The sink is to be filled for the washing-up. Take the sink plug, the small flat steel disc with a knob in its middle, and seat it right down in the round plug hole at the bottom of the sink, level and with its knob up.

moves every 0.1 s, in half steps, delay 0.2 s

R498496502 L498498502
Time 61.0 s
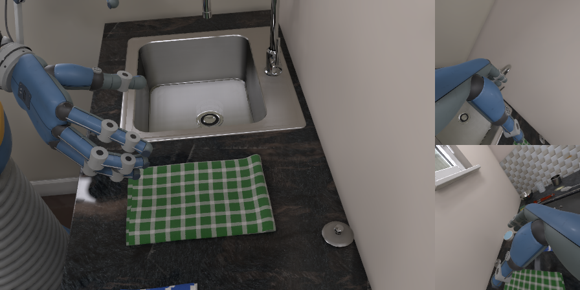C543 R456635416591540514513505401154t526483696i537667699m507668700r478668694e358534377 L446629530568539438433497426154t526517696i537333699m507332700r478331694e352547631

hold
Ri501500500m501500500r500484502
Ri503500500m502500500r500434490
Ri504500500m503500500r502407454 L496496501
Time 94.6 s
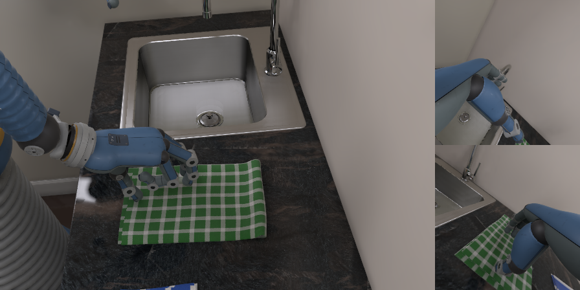C543 R456703440527596506593473523101t528508698i542635699m511635699r482565607e381546393 L446629530568539438433497426154t526517696i537333699m507332700r478331694e352547631

R485410501501500494500t499506500e439448490
R488428500501500494500
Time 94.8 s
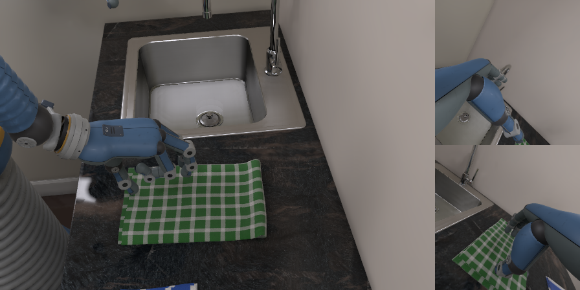C543 R455694440528596507593471523100t527510698i542635699m511636699r482565607e375539393 L446629530568539438433497426154t526517696i537333699m507332700r478331694e352547631

R492450498
R496466499
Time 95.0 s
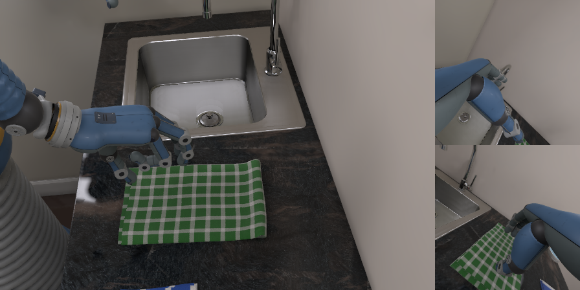C543 R454685440531595507592468522096t527514698i542635699m511636699r482565607e369535391 L446629530568539438433497426154t526517696i537333699m507332700r478331694e352547631

hold
R498490502
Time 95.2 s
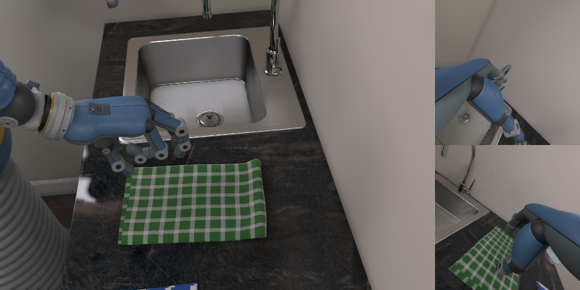C543 R454682440532595507592468522095t527514698i542635699m511636699r482565607e366533391 L446629530568539438433497426154t526517696i537333699m507332700r478331694e352547631

hold
hold
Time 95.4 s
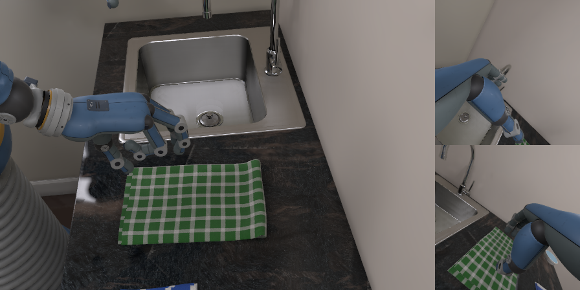C543 R454681440531595507592468522095t527514698i542635699m511636699r482565607e365532391 L446629530568539438433497426154t526517696i537333699m507332700r478331694e352547631

hold
hold
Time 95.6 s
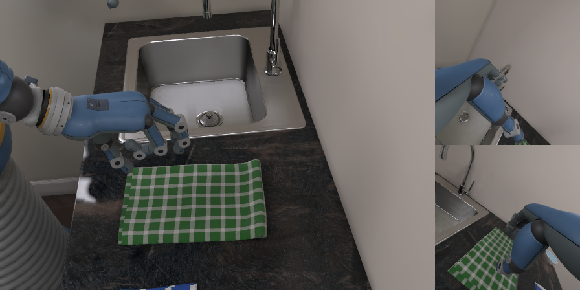C543 R454681440531595507592468522095t527514698i542635699m511636699r482565607e365532391 L446629530568539438433497426154t526517696i537333699m507332700r478331694e352547631

hold
R497498504
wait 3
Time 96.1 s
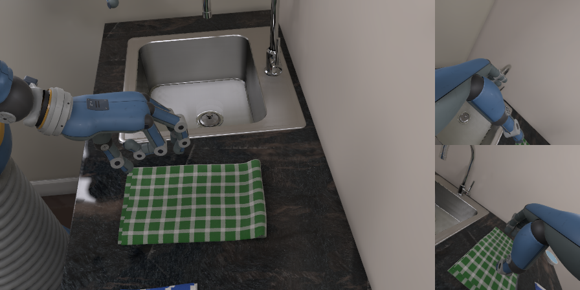C543 R454681440531595507592468522095t527514698i542635699m511636699r482565607e366532391 L446629530568539438433497426154t526517696i537333699m507332700r478331694e352547631

hold
hold
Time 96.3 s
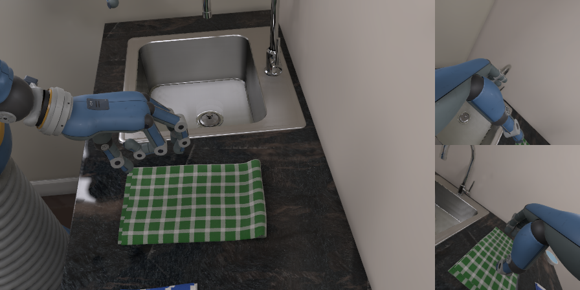C543 R454681440531595507592468522095t527514698i542635699m511636699r482565607e366532392 L446629530568539438433497426154t526517696i537333699m507332700r478331694e352547631

R498496500
hold
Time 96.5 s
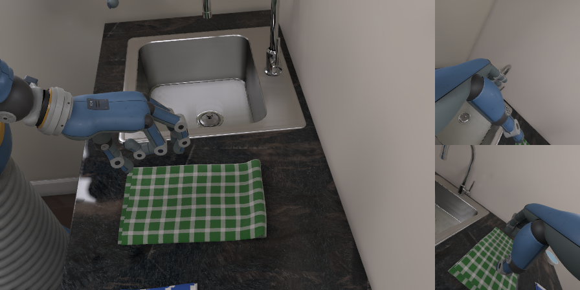C543 R454681440531595507592468522095t527514698i542635699m511636699r482565607e366532392 L446629530568539438433497426154t526517696i537333699m507332700r478331694e352547631

hold
hold
